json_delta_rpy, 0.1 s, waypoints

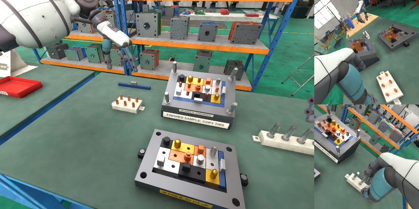R 623 -301 172, 0 0 -100, 98 18 0, 23, tips 21 37 153, 33 79 155, 9 80 155. L 772 333 182, 0 -1 -100, -3 100 -1, 66, tips 22 0 153, 21 -118 156, 8 -55 93. Base. Camera 259 25 426, 76 23 -61, 29 -96 0

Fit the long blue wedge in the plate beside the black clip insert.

{"right": {"position": {"x": 0.9, "y": 0.5, "z": 0.0}, "rotation": {"roll": 0.2, "pitch": 0.0, "yaw": -0.3}, "thumb": {"thumb_x": -0.5, "thumb_y": -0.8, "thumb_z": -0.3}, "middle": {"middle_x": 0.0, "middle_y": 0.4, "middle_z": -0.1}}, "left": {"position": {"x": 50.7, "y": 5.8, "z": -1.2}, "rotation": {"roll": 0.3, "pitch": -0.1, "yaw": 0.0}, "grip": 0.45, "thumb": {"thumb_x": 0.0, "thumb_y": -11.0, "thumb_z": 0.0}, "index": {"index_x": 0.0, "index_y": 7.8, "index_z": -1.3}, "middle": {"middle_x": 0.0, "middle_y": 0.0, "middle_z": -0.1}}, "base": {"forward": -0.4, "left": 0.0, "turn_left": 0.0}}
